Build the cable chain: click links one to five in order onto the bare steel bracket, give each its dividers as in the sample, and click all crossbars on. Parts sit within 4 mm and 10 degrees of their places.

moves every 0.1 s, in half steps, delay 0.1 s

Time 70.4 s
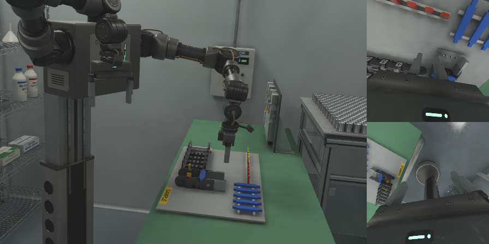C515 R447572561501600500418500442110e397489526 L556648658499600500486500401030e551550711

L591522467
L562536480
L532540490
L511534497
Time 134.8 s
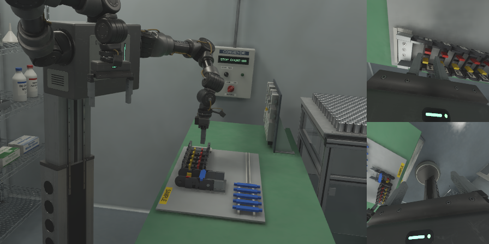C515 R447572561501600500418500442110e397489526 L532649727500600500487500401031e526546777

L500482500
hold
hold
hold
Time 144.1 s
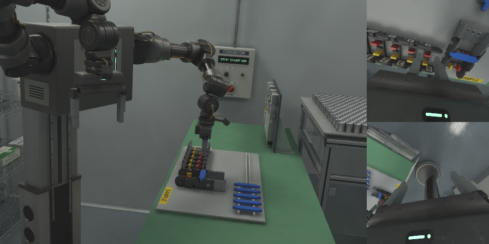C515 R452572505500600500421500438110e403489468 L528646675500600500491500400031e519544726

B499502562
B499502552
B498502538
B498502522
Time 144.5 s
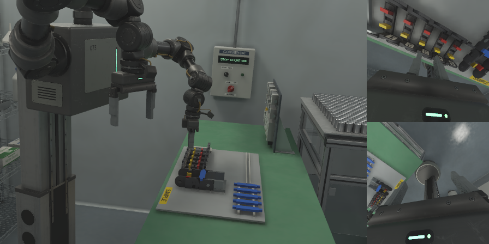C515 R471572515500600500434500425110e430489470 L515646696500600500510500400031e496544745

R496500495 L499498497
R494500494 L500498496
hold
hold
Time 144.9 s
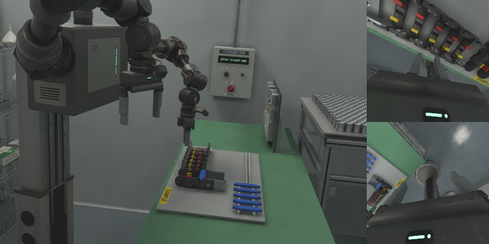C515 R474572518501600500437500422110e435489471 L511645700500600500514500401031e491544748

L500500500
R501500503
hold
hold
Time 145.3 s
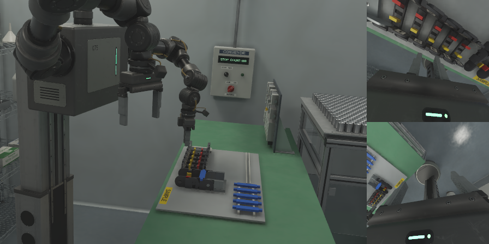C515 R474572518501600500437500423110e435489471 L511646700500600500514500401031e491545748

hold
L510500480500500500507 B500500500
L523500460500502500500
L536502435500504500500
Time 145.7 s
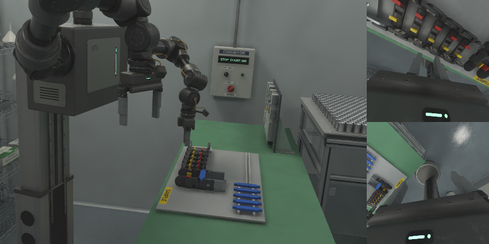C515 R474572518501600500437500423110e435489471 L512645699500600500514500401031e492545748

L545502420500506500500
L554502402500506500500
L559500391500508500500
L562502383500510500500
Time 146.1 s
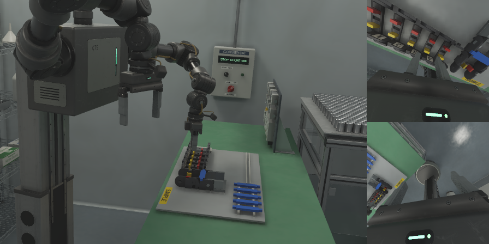C515 R474572518501600500437500423110e435489471 L521646683500600500510500401038e507549736

L562502386500510500500e582508391
L562502386500510500500
L562500386501510498500
L562500386501510498500
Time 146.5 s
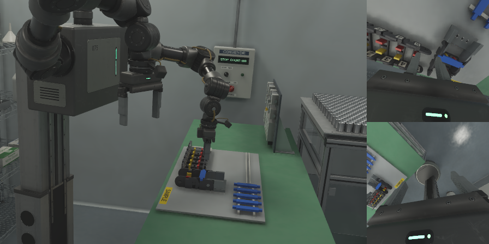C515 R474572518501600500437500423110e435489471 L533646659500600500503500400038e524551713

L563500384500510500500
L562502386500512500500
L562502386498512499500
L561502387499510497500
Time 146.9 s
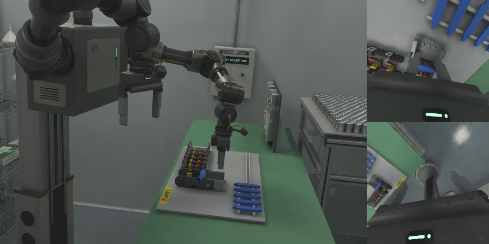C515 R474572518501600500437500423110e435489471 L546647636499600500495500400038e534553689

L562502386501508498500
L561504387500508500500
L561506392498508499500
L551520411499508497500
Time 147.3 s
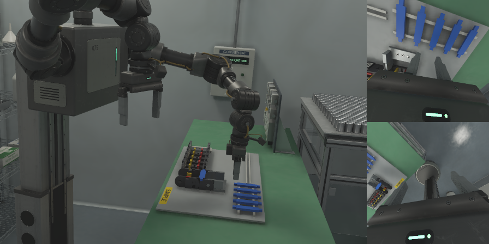C515 R474572518501600500437500423110e435489471 L558647612499600500489500401038e536554662

L537536433
L521544463
L509542489
L505526503
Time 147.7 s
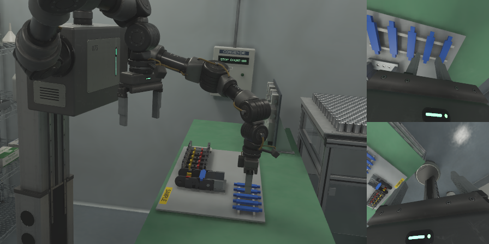C515 R474572517501600500437500423110e435489471 L566653597499600500485500401038e531558639

hold
hold
L499500502500502500500
hold
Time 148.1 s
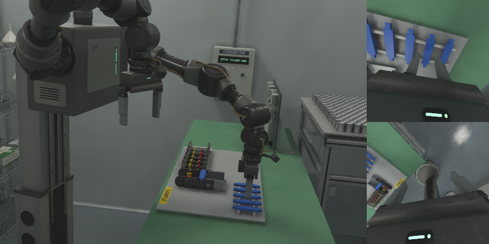C515 R474572518501600500437500423110e435489471 L567657598500600500485500401038e530561638

hold
L500518500500498500500
L502536501
L500544500
